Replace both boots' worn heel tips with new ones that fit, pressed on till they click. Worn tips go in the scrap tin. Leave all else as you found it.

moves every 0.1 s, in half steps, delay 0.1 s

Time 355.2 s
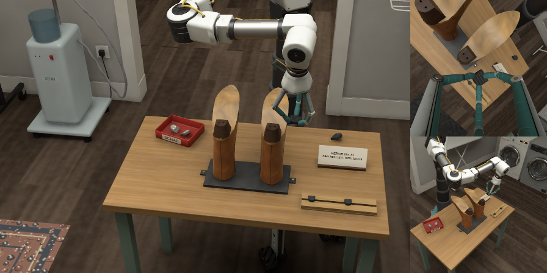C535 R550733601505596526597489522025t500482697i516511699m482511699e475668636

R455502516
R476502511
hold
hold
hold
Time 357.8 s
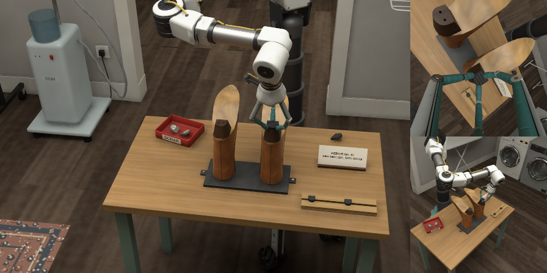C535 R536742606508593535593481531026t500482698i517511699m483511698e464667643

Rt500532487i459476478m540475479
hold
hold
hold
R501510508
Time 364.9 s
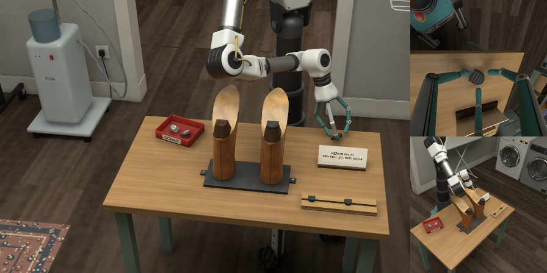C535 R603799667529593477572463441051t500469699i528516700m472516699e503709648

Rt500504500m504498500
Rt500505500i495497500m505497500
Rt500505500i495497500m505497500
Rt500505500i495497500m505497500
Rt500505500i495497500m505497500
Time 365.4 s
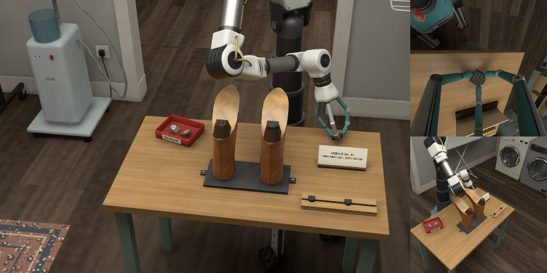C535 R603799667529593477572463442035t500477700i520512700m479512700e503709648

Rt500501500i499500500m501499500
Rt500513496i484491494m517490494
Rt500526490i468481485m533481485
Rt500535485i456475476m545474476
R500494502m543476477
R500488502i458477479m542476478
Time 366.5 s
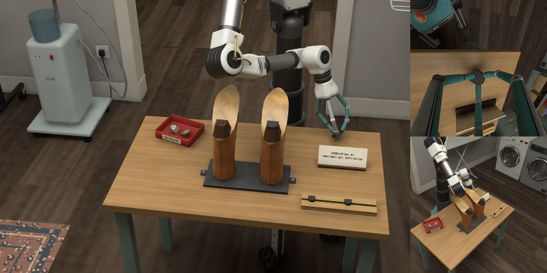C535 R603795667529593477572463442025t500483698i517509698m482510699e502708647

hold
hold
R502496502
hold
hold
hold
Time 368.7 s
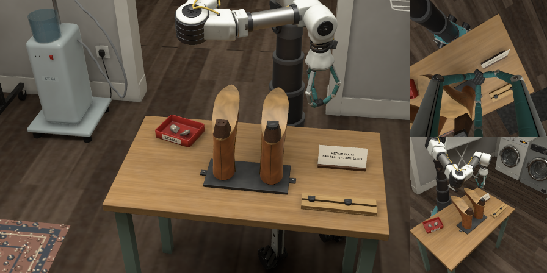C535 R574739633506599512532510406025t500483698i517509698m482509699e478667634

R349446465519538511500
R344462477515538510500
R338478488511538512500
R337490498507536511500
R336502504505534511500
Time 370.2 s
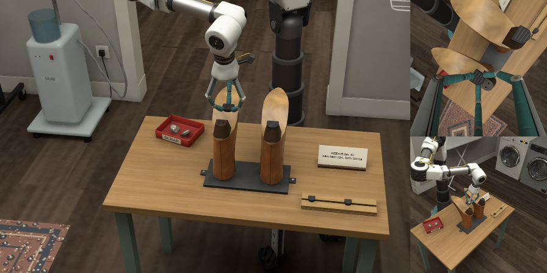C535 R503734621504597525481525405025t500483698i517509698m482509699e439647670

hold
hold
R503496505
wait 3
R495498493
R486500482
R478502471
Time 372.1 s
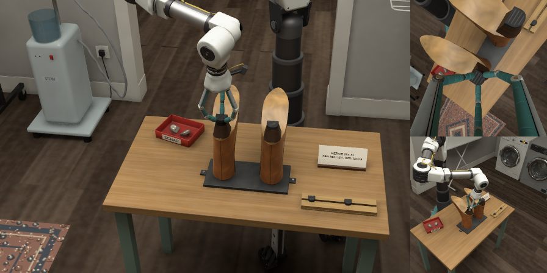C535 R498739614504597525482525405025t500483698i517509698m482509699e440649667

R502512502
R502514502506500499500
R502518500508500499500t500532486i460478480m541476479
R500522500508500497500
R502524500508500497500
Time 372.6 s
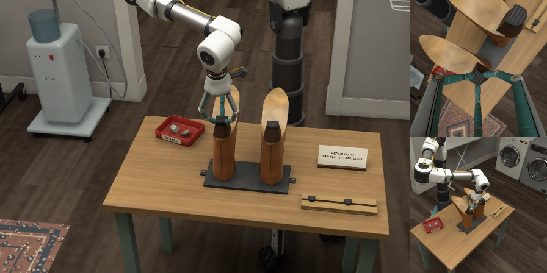C535 R498740614504596528482528406025t500482698i517508698m482508698e441650666

R502528502508500497500i461480481m541478480
R502530502510500499500t500533487i459479480m542479479
R501528504508500499500
hold
R503520506
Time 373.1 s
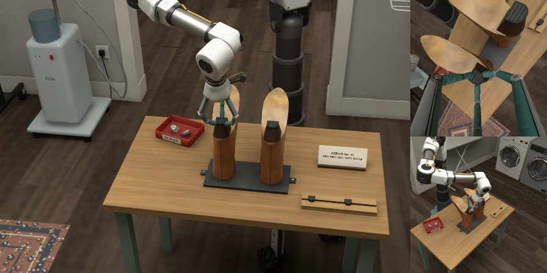C535 R497742613505594533482534407025t500480698i517506697m482506697e443652663

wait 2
R503510506
R503500508
R503494506
R503490506
R503488506
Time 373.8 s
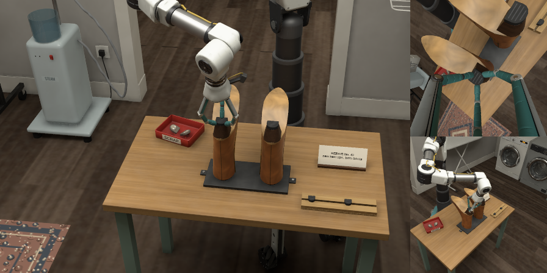C535 R497742613505594534482534408025t500480698i517506697m482507697e443652663

hold
hold
hold
R501494506t500525490i468483486m532483486
R501496504t500508498i489494497m511494497
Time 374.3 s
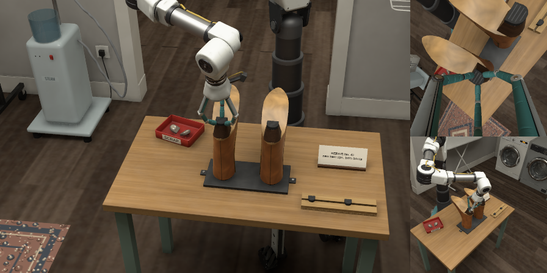C535 R497742613505594533482534408025t500481698i517508697m482508698e443652663

R501498504t500499500i500500501m500500501
Rt500498500i501500500m499500500
Rt500497500i501500499m499500499
Rt500497500i501501499m499501499
R501500504t500494500i504503500m496503500
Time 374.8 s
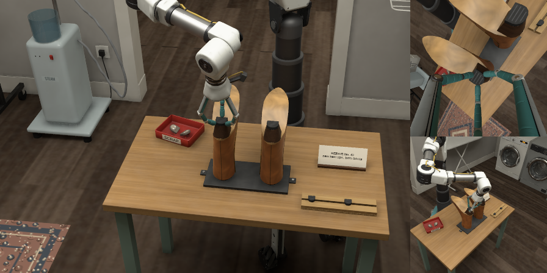C535 R498742613505594534483534408031t500479698i519509698m479509698e443652663

Rt500490501i509507501m492506501
hold
Rt500495501i505504501m496504501
hold
Rt500499500
hold
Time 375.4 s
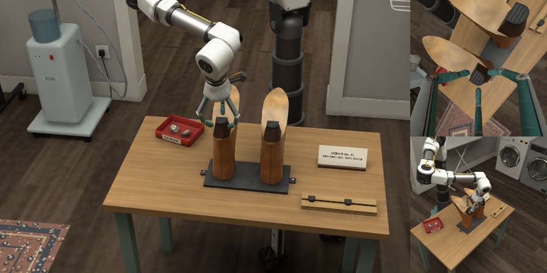C535 R498742614505594534483534408052t500468699i529516699m471516699e443652663

hold
R500496502
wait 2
R502480502t500494500i505503500m495503500
R499460504t500490500i508505500m492505500
R495434505494500501500
R485412510485500504500
R465400519469500508500
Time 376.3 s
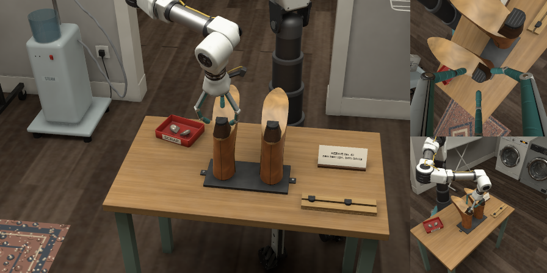C535 R497736613505594532482533407070t500458699i536520699m464521699e442651664

R444394527454500512500
R433404531446500513500e437446637
R435416532448500513500
R446436527456500510500
R461454519466498510500
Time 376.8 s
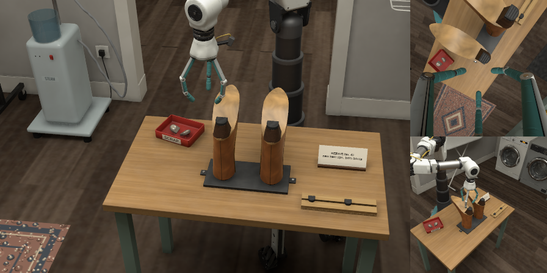C535 R485718616498600503481502402071t500458699i536521699m464521699e432641684

R476472511477498505500
R489484507
hold
hold
hold
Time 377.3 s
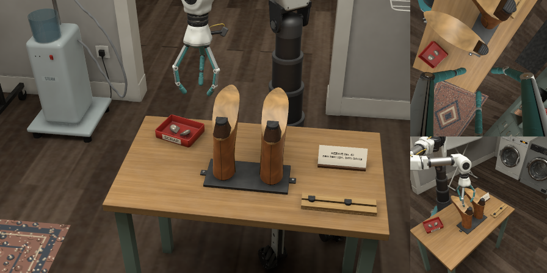C535 R481714616495599490482489402071t500458699i536521699m464521699e428638697

hold
hold
hold
hold
hold
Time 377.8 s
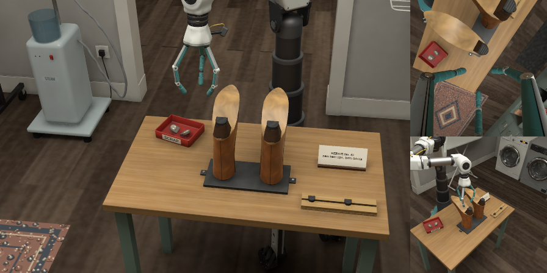C535 R481714616495599490482489402071t500458699i536521699m464521699e428638697

hold
hold
hold
hold
hold
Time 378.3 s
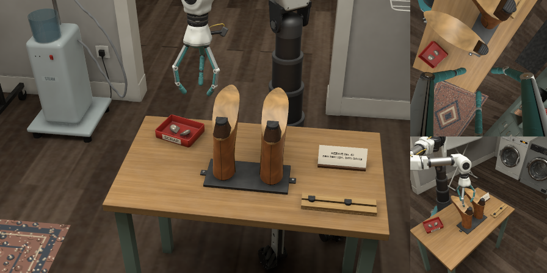C535 R481714616495599490482489402071t500458699i536521699m464521699e428638697

done
